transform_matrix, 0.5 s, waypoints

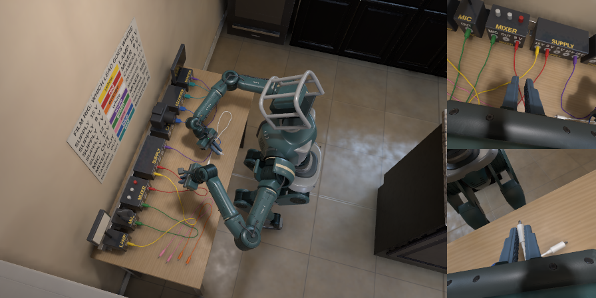R 336 83 854, -67 20 -71, 28 96 0, 12. L 441 329 985, 61 -1 -79, 0 -100 1, 12. Base. Camera 138 848 2429, 10 -44 -89, -97 -25 2
right matrix: -0.687 0.280 -0.671 0.336 0.196 0.960 0.199 0.083 0.700 0.005 -0.714 0.854; gripper: 0.012
left matrix: 0.793 -0.001 0.609 0.441 0.003 -1.000 -0.006 0.329 0.609 0.006 -0.793 0.985; gripper: 0.012
base: 0.000 0.000 0.000

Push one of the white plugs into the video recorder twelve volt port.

right matrix: -0.459 0.765 -0.451 0.374 0.541 0.643 0.542 0.035 0.705 0.005 -0.709 0.908; gripper: 0.000
left matrix: 0.794 -0.001 0.608 0.441 0.003 -1.000 -0.005 0.329 0.608 0.006 -0.794 0.985
